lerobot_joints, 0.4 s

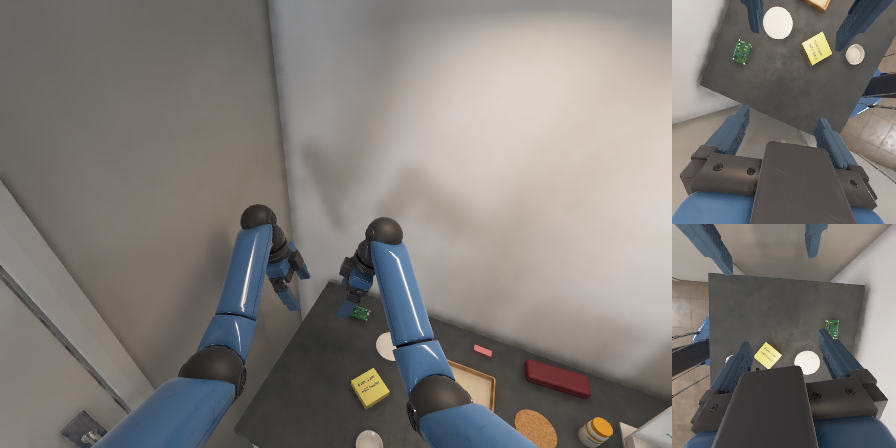R joints -12 39 77 20 -108 -61, 640 -27 272, 6 34 -94, 99 -17 0, 94. L joints -5 46 64 21 -111 -88, 661 93 271, -7 -34 -94, -99 17 1, 94. Torso joints 767. Base. Camera 117 0 907, 79 0 -61, 0 -100 0
{"right_j1.pos": -11.7, "right_j2.pos": 39.1, "right_j3.pos": 77.4, "right_j4.pos": 19.6, "right_j5.pos": -107.8, "right_j6.pos": -61.0, "right_grip.pos": 100, "left_j1.pos": -4.6, "left_j2.pos": 46.0, "left_j3.pos": 64.4, "left_j4.pos": 21.4, "left_j5.pos": -111.2, "left_j6.pos": -87.6, "left_grip.pos": 100, "t1.pos": 767.5, "forward.pos": 0.0, "left.pos": 0.0, "turn_left.pos": 0.0}

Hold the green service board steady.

{"right_j1.pos": -11.7, "right_j2.pos": 39.0, "right_j3.pos": 77.7, "right_j4.pos": 19.6, "right_j5.pos": -107.9, "right_j6.pos": -61.0, "right_grip.pos": 100, "left_j1.pos": -4.7, "left_j2.pos": 45.8, "left_j3.pos": 64.8, "left_j4.pos": 21.4, "left_j5.pos": -111.4, "left_j6.pos": -87.4, "left_grip.pos": 100, "t1.pos": 767.5, "forward.pos": 49.8, "left.pos": 16.9, "turn_left.pos": -7.2}
